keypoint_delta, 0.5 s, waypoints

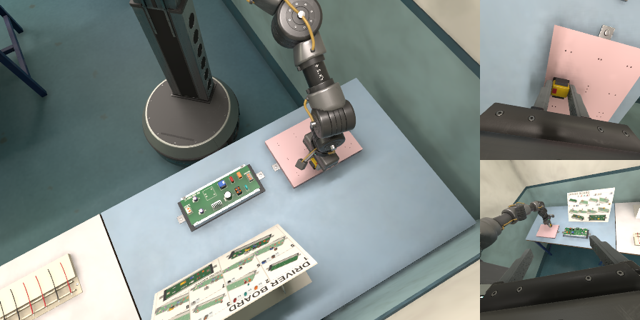R -443 425 586, 68 56 -47, -61 9 -79, 110. L 169 989 366, 0 100 0, -48 0 88, 31. Camera 1037, -7 93 36, 100 7 0

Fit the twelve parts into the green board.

R500500501500500499500500499 L455445486498500488502500515
